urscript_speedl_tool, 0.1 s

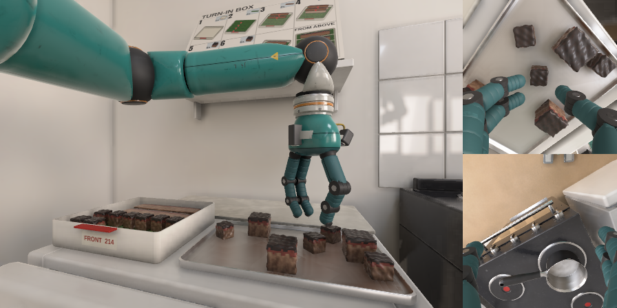R 351 -162 -34, 0 100 0, -69 0 72, 126, tips 0 -75 146, 12 74 147, -12 74 147. L 129 88 359, 0 100 0, 37 0 -93, 34, tips 0 26 146, 12 -24 147, -12 -25 147. Base. Head 46 0. Camera 1007, 0 0 100, 100 0 0

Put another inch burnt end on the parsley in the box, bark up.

speedl(in_tool([0.000, 0.000, 0.000, 0.00, 0.00, 0.00]), a=5) # right
rq_move(0) # right
set_thumb([0.000, 0.000, 0.000]) # right
set_index([0.000, 0.000, 0.000]) # right
set_middle([0.000, 0.000, 0.000]) # right
speedl(in_tool([0.008, -0.002, 0.045, 0.00, 0.00, 0.00]), a=5) # left
rq_move(186) # left
set_thumb([0.000, 0.000, 0.000]) # left
set_index([0.000, 0.000, 0.000]) # left
set_middle([0.000, 0.000, 0.000]) # left
set_base([0.000, 0.000, 0.00])
set_head([0.00, 0.00])
